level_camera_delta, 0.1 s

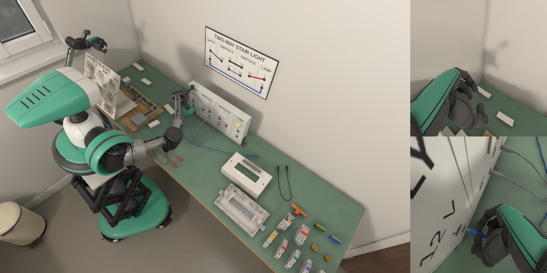R -83 1098 1041, -9 79 61, 66 50 -56, 0, tips 18 36 106, 20 56 109, 7 45 63, -10 43 56, -22 42 51. L -618 803 1292, 62 75 23, 20 13 -97, 14, tips 17 -26 107, 17 -67 108, 6 -43 74, -10 -40 66, -22 -39 60. Base. Camera 1146, 2 80 59, 100 -2 0

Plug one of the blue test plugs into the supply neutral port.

R507496507503502497500t505525482i504475479m500499500r501500500l501499500 L500500501500500500501i500500500m500500500r500500500l500500500 B500500500
